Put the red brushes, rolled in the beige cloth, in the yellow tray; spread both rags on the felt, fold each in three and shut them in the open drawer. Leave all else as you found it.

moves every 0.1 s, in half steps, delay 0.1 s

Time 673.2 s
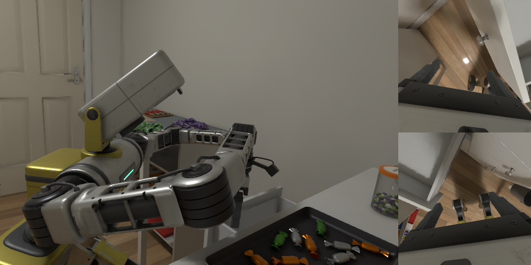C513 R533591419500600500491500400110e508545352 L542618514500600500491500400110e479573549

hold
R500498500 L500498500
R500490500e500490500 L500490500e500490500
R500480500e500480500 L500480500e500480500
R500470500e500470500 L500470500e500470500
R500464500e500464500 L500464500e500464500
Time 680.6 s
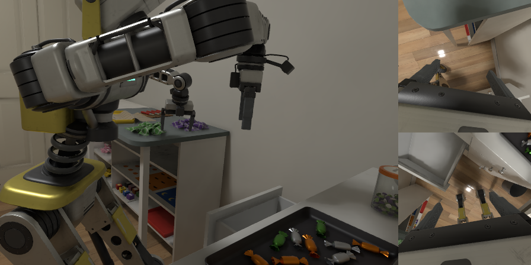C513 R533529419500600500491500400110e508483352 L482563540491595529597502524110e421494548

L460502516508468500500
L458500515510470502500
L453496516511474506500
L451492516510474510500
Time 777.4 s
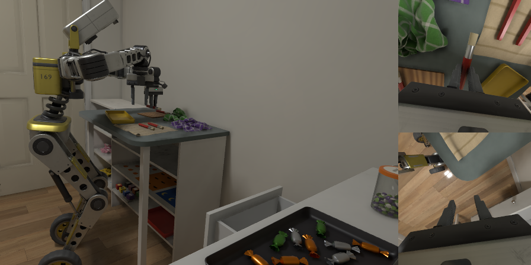C513 R440541551500600500595500530044e416502485 L436562670500600500430500429017e376512712

L503500413e547496463
L503502413500502500500
L502508415
L502518418498502500500
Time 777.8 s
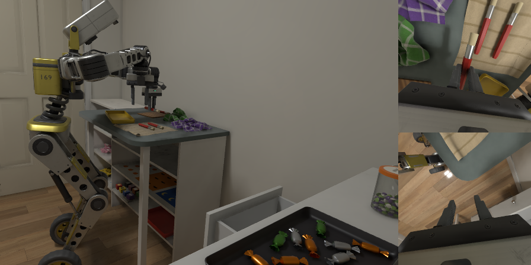C513 R441541551500600500595500530044e416503485 L437562651500600500429500429017e386512704

L501524420
L499524420500502500500
L500524418500502500500
L500526424
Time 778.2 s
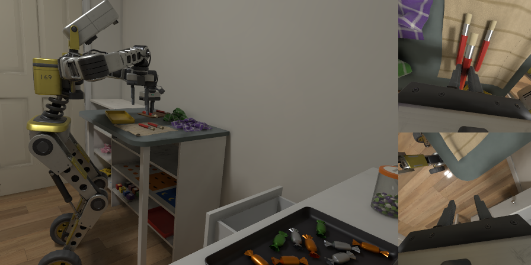C513 R441541551500600500595500530044e416502485 L437567636500600500428500430017e395515694

L499538449
L499546475
L500542492
L498530498
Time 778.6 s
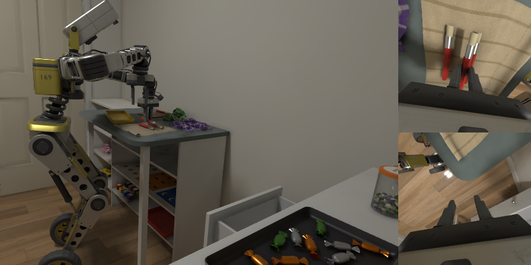C513 R441541551500600500595500530044e416503485 L437574625500600500428500431017e399520686

L500514500
hold
hold
hold
L512498509
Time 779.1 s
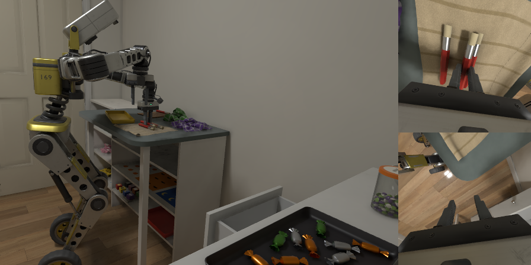C513 R441541551500600500595500530044e416503485 L437578624500600500428500431017e399522685

L525498518500502500500e502490500
L519504515e502492500
L507510506
L500514500
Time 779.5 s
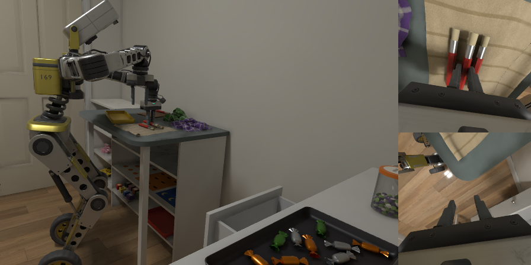C513 R441541551500600500595500530044e416502485 L441578627500600500427500431017e399521686

L500514500
hold
hold
L500500500
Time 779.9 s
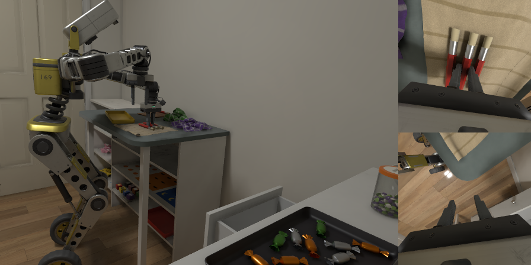C513 R441541551500600500595500530044e416503485 L441581627500600500427500431017e399522685

hold
L500500500500500500510
L500500500500500500504
L500498500
L500492500
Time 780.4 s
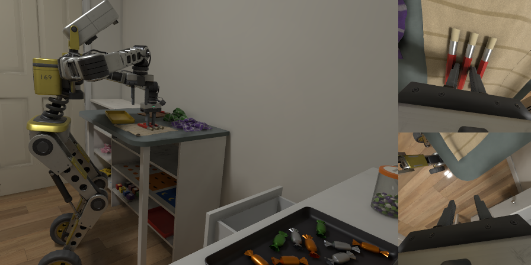C513 R441541551500600500595500530044e416503485 L441581627500600500427500431021e399522685

L500484500
L500480500500498500500
L500480500
L500480500
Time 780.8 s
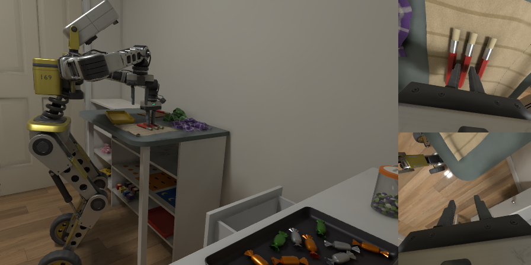C513 R441541551500600500595500530044e416503485 L441578627500600500428500431021e399521686

L501476504502500500507
L500464527
L497450551500498500506
L496442565
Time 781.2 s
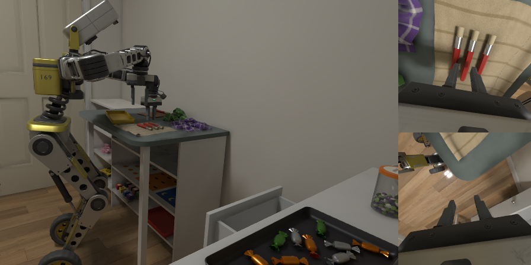C513 R441541551500600500595500530044e416503485 L441571630500600501428500430034e399518687

L497444561500498500500
L500466539
hold
L500500500
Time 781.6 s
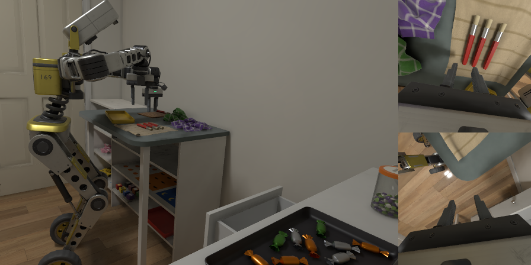C513 R440541551500600500595500530044e416503485 L440562641500600500429500430034e394513695

hold
L501500506
L502500537500498498500
L503500570
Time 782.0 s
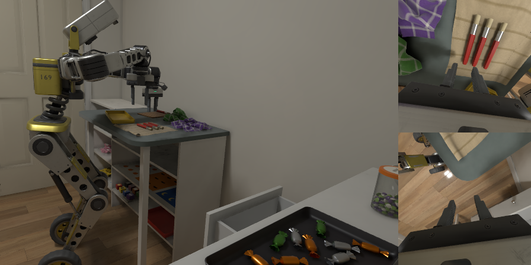C513 R441541551500600500595500530044e416503485 L440562642500600500429500429034e394513696

L501500588500498498500e457492548
L501500590502498498500e455490545
L501500588e459492538
L503502589502498498500
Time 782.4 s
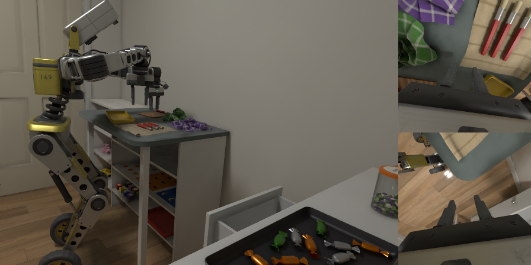C513 R441541551500600500595500530044e416503485 L440562658501600501430502428034e385512705

L503502589
L503500589502498498500
L503498589503498497500
L503500591
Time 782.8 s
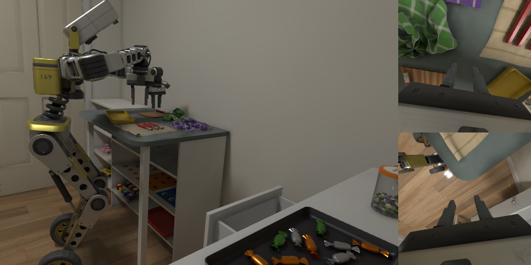C513 R441541551500600500595500530044e416502485 L441562679503600503431504427034e377511711

L503500591
L503500589502498498500
L501500588503498497500
L501500588503498497500e479492512
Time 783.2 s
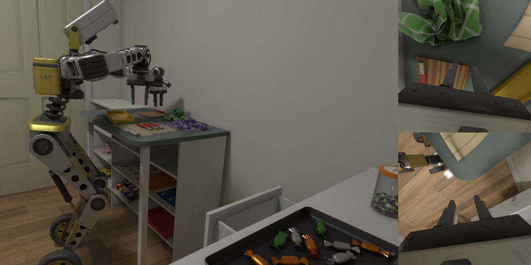C513 R441541551500600500595500530044e416502485 L441562696504600503432505427034e370511715

L503500589e484488509
L503500589502498498500
L503500589
L501500586503498497500
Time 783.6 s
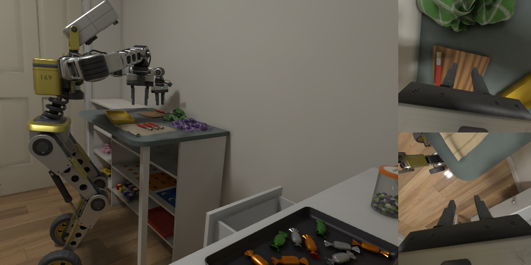C513 R441541551500600500595500530044e416503485 L442562717506600505433507426034e367510717

L502514574
L501528560500500500500
L503536552500500502500
L503536550
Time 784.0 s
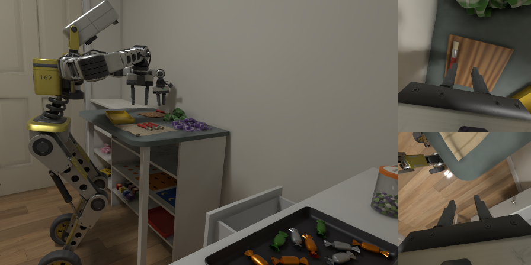C513 R441541551500600500595500530044e416503485 L442566732506600505433508426034e367511717

L503534552
L502534548500500502500
L501530531
L502526511
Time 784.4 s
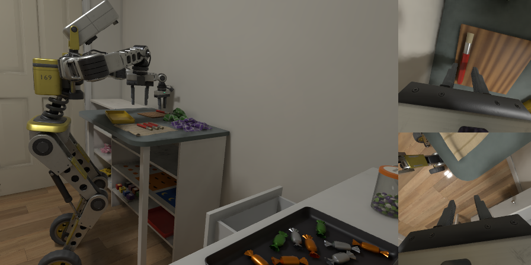C513 R441541551500600500595500530044e416503485 L442573743505600504433506426034e372514714

L500522500
L500520500
L500522500
L500522500
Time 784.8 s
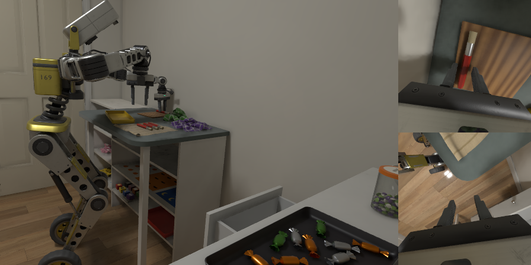C513 R441541551500600500595500530044e416503485 L442578743505600505434507426034e373516713

hold
L500504500
L500500500
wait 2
L502500500
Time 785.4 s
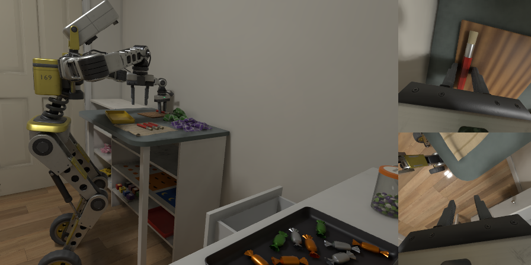C513 R441541551500600500595500530044e416503485 L442580743505600505434507426034e374517713

L502502500498500498476
hold
L500500500
hold
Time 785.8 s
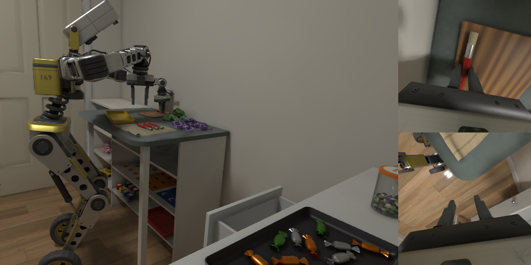C513 R441541551500600500595500530044e416503485 L443580743506600504434507426017e374518713

L500500500500500500493
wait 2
L500486500
L500472500
L500464500502500500500
L501466496
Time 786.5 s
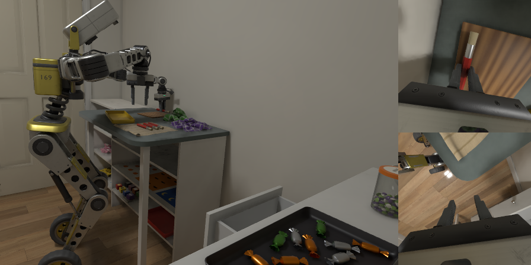C513 R441541551500600500595500530044e416503485 L443577743506600504434507426017e373516713

L501466478e492482508
L499466459e485480513
L497464448500500502500
L497466448
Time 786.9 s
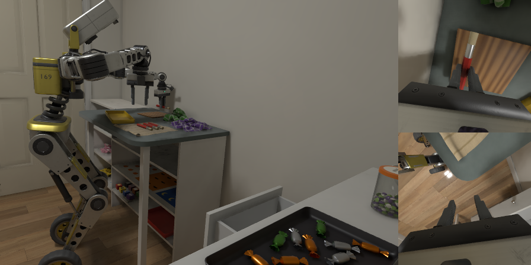C513 R441540551500600500595500530044e416502485 L442569737505600505434508426017e371513715

L499466449
L500468445
L500480434
L502492425498502502500
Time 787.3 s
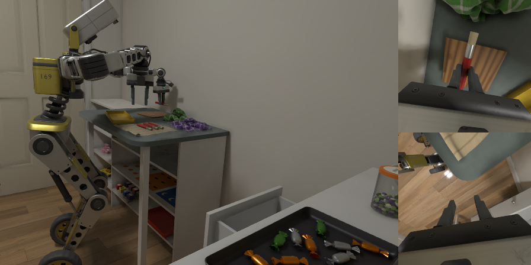C513 R440541551500600500595500530044e416502485 L442563727505600505433507426017e368510716

L504500419
L506500415498502502500e516498493
L506500417497502503500e516494491
L506500417
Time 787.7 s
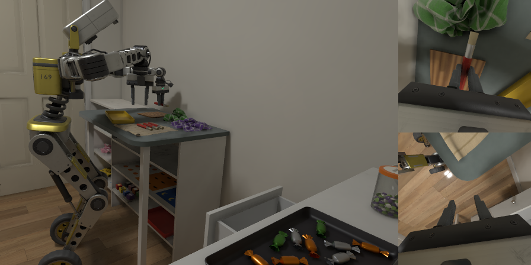C513 R440541551500600500595500530044e416502485 L443562708504600504433506426017e369511716

L504500417498502502500
L504502417498502502500
L506502419498502502500
L506500417498502502500
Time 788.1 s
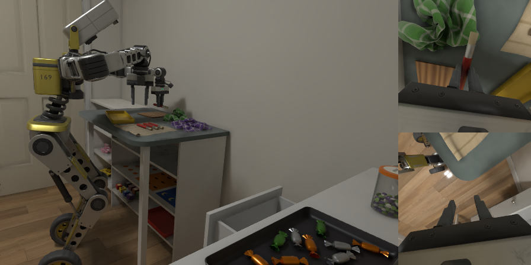C513 R441541551500600500595500530044e416502485 L444562691503600503432504427017e374511713

L506500417498502502500
L506500417499502504500
L506500419499502504500e537500469
L506500417498502502500e536498469
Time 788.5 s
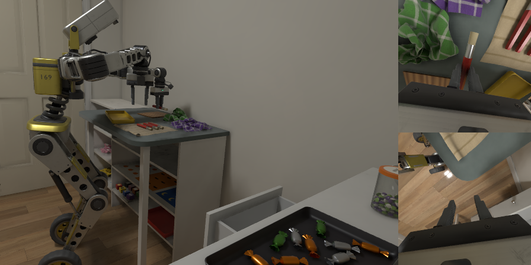C513 R441541551500600500595500530044e416502485 L446562673501600502430502428017e381512708

L504500417498502502500e536498467
L506504419498502502500
L512514429
L516526436498502500500
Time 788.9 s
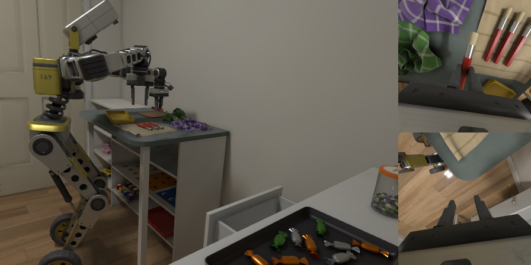C513 R441541551500600500595500530044e416502485 L447563656500600500429500429017e389512701

L519534441500504500500
L519536441
L519536441500502500500
L518536447
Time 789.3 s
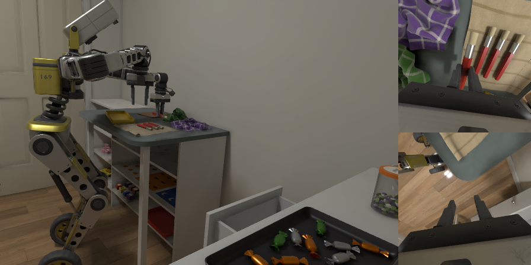C513 R441541551500600500595500530044e416502485 L451570643499600500428500430017e396516691

L512536466
L503536486
L501536496
L500532498e498510498
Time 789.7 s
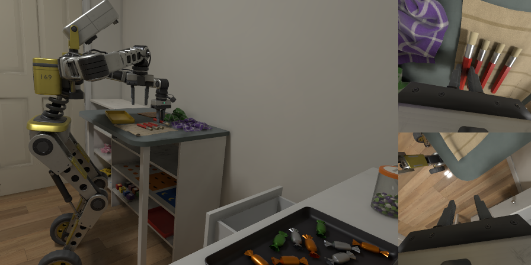C513 R441541551500600500595500530044e416502485 L453577637499600500428500431017e400520685

L497520495e498502502
L493508494
L491500494
L491500494500502500500
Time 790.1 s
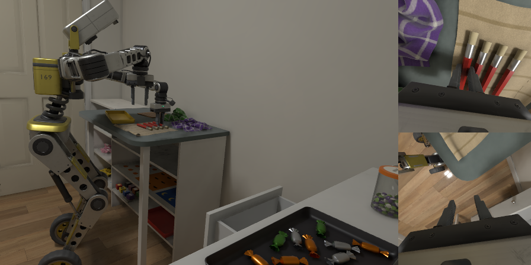C513 R441541551500600500595500530044e416502485 L453581636500600500428500431017e400521684

L493500492
L493500492
L492500492
L491500494
